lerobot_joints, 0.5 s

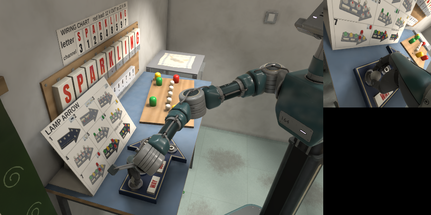R joints 78 12 -81 52 47 -112 128, 662 -141 59, 1 0 -100, -6 -100 0, 20, tips 14 31 124, 24 65 125, 6 66 125, -10 42 56, -22 42 51. Torso joints 700. Base. Camera 840 417 758, -37 -75 -55, -90 43 3
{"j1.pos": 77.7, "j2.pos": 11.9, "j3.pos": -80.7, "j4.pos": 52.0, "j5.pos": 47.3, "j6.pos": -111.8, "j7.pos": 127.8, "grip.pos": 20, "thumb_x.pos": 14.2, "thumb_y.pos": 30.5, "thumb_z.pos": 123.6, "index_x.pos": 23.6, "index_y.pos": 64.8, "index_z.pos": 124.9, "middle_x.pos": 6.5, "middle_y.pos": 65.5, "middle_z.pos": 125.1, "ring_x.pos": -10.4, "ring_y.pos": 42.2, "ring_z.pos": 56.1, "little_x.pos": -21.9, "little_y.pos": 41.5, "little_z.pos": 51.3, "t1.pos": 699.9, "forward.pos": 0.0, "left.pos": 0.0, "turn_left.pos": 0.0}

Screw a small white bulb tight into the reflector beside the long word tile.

{"j1.pos": 77.3, "j2.pos": 18.2, "j3.pos": -82.5, "j4.pos": 64.6, "j5.pos": 45.1, "j6.pos": -106.5, "j7.pos": 118.2, "grip.pos": 30, "thumb_x.pos": 14.5, "thumb_y.pos": 25.0, "thumb_z.pos": 123.9, "index_x.pos": 23.5, "index_y.pos": 69.3, "index_z.pos": 125.1, "middle_x.pos": 6.5, "middle_y.pos": 69.5, "middle_z.pos": 125.3, "ring_x.pos": -9.3, "ring_y.pos": 41.1, "ring_z.pos": 56.2, "little_x.pos": -21.2, "little_y.pos": 40.6, "little_z.pos": 52.2, "t1.pos": 699.9, "forward.pos": 0.0, "left.pos": 0.1, "turn_left.pos": 0.0}
